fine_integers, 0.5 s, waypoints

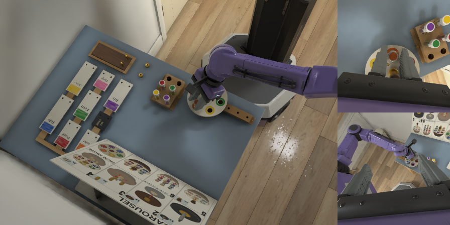R 356 -66 582, 24 75 -61, 83 -49 -27, 94. L 497 137 93, 40 -10 -91, -25 -97 0, 27. Camera 775 455 1137, -17 -31 -93, -75 66 -9
35624,-6585,58241,-21251,-10402,-8046,9400,49674,13675,9326,29991,-3765,6535,2678

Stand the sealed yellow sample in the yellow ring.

35586,-6587,58257,-21251,-10403,-8049,9400,52097,8866,12326,29981,-3701,6488,2977
